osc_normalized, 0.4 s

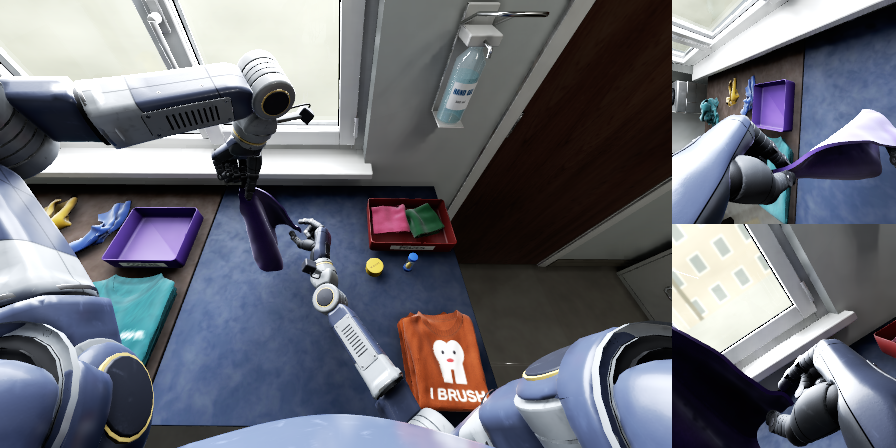R 499 110 183, 60 76 -25, 80 -57 20, 14, tips 15 26 124, 15 67 126, 6 43 74, -10 40 66, -21 39 60. L 463 192 368, -44 9 -89, -64 -73 25, 0, tips 15 -44 124, 17 -54 126, 6 -45 63, -10 -43 56, -22 -42 51. Base. Head 0 54. Camera 106 1 754, 58 0 -81, 0 -100 0

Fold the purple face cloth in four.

[0.000, 0.000, 0.000, 0.000, 0.000, 0.000, 0.91, 0.001, 0.029, 0.000, 0.001, -0.041, 0.001, 0.000, 0.000, 0.000, 0.000, 0.000, 0.000, 0.000, 0.000, 0.000, 0.000, 0.000, 0.000, 0.000, 0.000, 0.000, 0.99, 0.000, 0.000, 0.000, 0.000, 0.000, 0.000, 0.000, 0.000, 0.000, 0.000, 0.000, 0.000, 0.000, 0.000, 0.000, 0.000, 0.000, 0.000, 0.000, 0.000]
